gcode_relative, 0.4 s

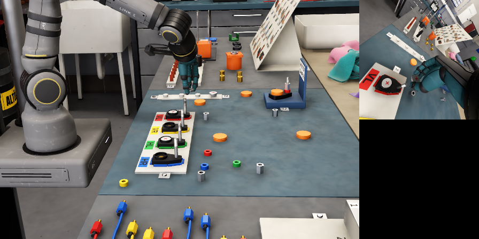R 418 113 84, 1 0 -100, 29 96 0, 18, tips 13 24 104, 20 54 105, 5 54 105. Base. Camera 504 -1091 469, -9 93 -37, 100 8 -4

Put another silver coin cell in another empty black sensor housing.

G91 G1 X-35.4 Y-77.9 Z-13.2 A-0.1 B-0.2 C11.6 S2.8
